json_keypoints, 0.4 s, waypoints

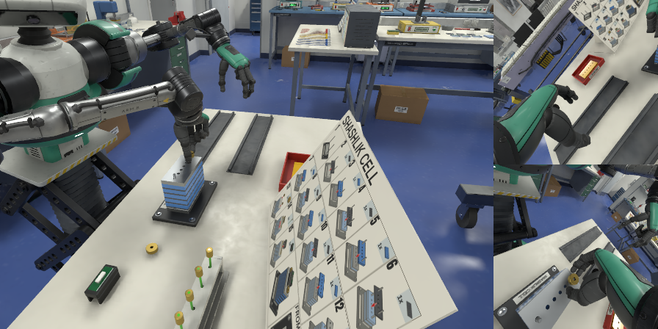R 417 19 122, 1 0 -100, -48 88 -1, 29, tips 15 25 124, 24 69 125, 6 69 126, -10 40 66, -21 39 60. L 415 321 183, 0 0 -100, -98 21 0, 77, tips 15 -1 124, 24 -93 125, 7 -93 126, -10 -40 66, -22 -39 59. Base. Camera 777 -516 496, -30 78 -54, 93 36 0
{"right": {"points": [415.8, 19.8, 242.4, 428.6, -2.3, 122.5, 405.2, 41.0, 122.2], "thumb": [14.7, 24.8, 124.3], "index": [23.5, 68.9, 125.5], "middle": [6.0, 69.1, 125.7], "ring": [-10.0, 40.4, 65.8], "little": [-21.2, 38.8, 59.9]}, "left": {"points": [415.0, 321.6, 302.5, 367.4, 331.3, 182.6, 461.9, 311.0, 182.5], "thumb": [14.9, -0.9, 124.4], "index": [24.1, -92.5, 125.3], "middle": [6.7, -92.6, 125.6], "ring": [-9.8, -40.5, 65.6], "little": [-21.6, -38.8, 59.4]}, "base": [0.0, 0.0, 0.000]}

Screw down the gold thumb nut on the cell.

{"right": {"points": [417.9, 21.2, 242.2, 442.0, 16.3, 122.1, 393.5, 26.2, 122.2], "thumb": [14.6, 24.8, 124.3], "middle": [6.0, 69.0, 125.7], "ring": [-10.0, 40.5, 65.7], "little": [-20.9, 38.7, 60.0]}, "left": {"points": [415.0, 322.1, 302.4, 367.2, 331.8, 182.5, 462.0, 311.4, 182.3], "thumb": [15.0, -0.3, 124.4], "index": [24.1, -92.7, 125.3], "middle": [6.7, -92.8, 125.6], "ring": [-9.9, -40.8, 64.9], "little": [-21.4, -38.8, 59.4]}, "base": [-0.1, 0.0, 0.000]}
